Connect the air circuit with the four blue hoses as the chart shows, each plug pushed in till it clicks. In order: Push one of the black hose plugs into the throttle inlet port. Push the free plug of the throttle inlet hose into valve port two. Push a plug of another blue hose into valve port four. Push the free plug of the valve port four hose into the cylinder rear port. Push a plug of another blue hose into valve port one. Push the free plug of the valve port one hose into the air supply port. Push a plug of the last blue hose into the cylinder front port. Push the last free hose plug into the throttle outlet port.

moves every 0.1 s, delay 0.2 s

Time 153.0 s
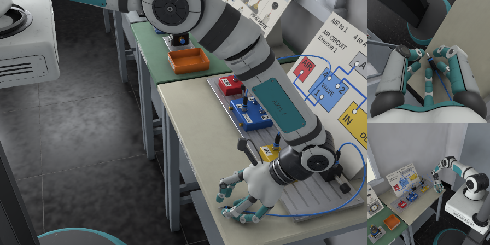C540 R527689397439579510578561487040t500472647i527492647m516523646r484523646l474491646e495566405

Rt500502500i498500500m499499500r501499500l501500500
R499501500t500506500i494502500m497496500r503496500l504501500
R499502500
R499502500t500506499i494502499m497497500r503496500l504502500
R499502500t500505499i495502499m497497500r503497500l504502500
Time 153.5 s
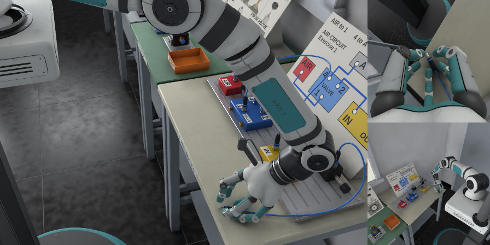C540 R527689398439579510578561487036t500475647i525492647m516521646r484521646l475492646e495567405

R499502500t500503500m497497501r503497501l504502500
Rt500499500i499500499m499501500r501500500l501500499
Rt500501499i496501498m498499498r503499498l503501498
Ri497501498
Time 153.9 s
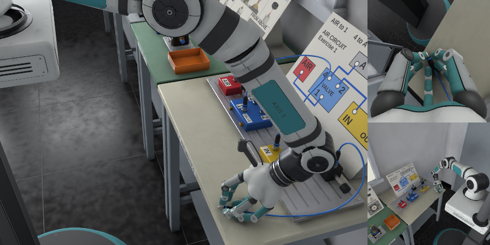C540 R527690398440579510578561487023t500481646i519494646m513516646r487515646l479494647e495568405

Rt500503499i496501499m497498499r503498499l503501499
hold
Rr503499499
hold
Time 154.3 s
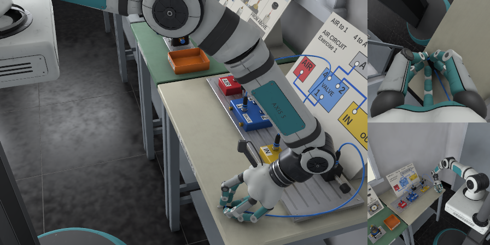C540 R527691398439579510578561487021t500483645i515495645m513514645r487514645l483495645e495568405

Rl501500500
hold
hold
R501491505502503499500t500501500
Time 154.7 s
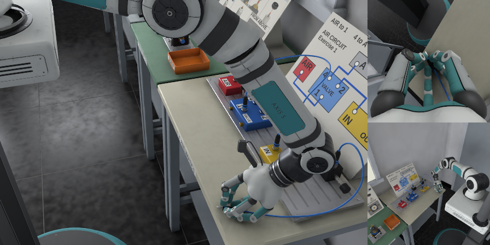C540 R527691398439579510578561487020t500483645i514495644m513514645r487514645l484495645e495568405

R504482510504506497500
R506480512506510495500r503499499
R505484514508514494500
R506488515509516494500
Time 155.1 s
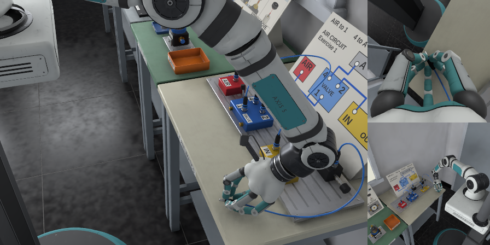C540 R529686401443580517579560485019t500484645i514495644m513514646r487514645l484495645e495563405

R507490516509516494500
R507492518510515494500
R507493518510515494500
R507495518509516493500
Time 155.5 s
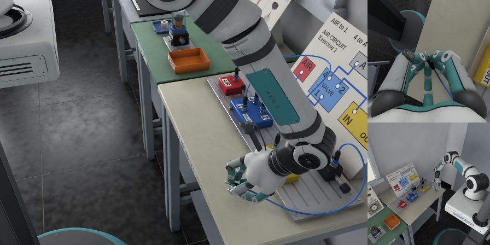C540 R532681408456581539579555474019t500484645i514495644m513514646r488513645l484495645e494555401

R507496519509516493500
R507496519509515494500
R507497519509515494500m496499499
R507498519510516493500
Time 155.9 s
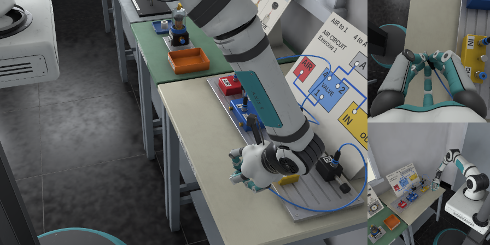C540 R536679417475578558577552463019t500484645i514495644m513514646r488513645l484495645e493549398

R507499520510516493500
R507499520509515493500
R507500520509515493500r504499499
R507500520509515493500
